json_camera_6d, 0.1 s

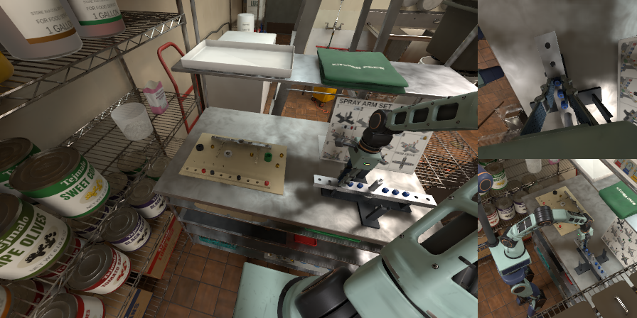R 414 82 702, 0 66 75, 23 -73 64, 18. Base. Camera 678, 0 -66 -75
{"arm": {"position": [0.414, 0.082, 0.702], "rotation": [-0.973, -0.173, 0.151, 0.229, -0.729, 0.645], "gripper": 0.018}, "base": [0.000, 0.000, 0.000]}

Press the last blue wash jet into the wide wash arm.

{"arm": {"position": [0.414, 0.087, 0.707], "rotation": [-0.973, -0.172, 0.151, 0.229, -0.729, 0.645], "gripper": 0.000}, "base": [0.000, 0.000, 0.000]}
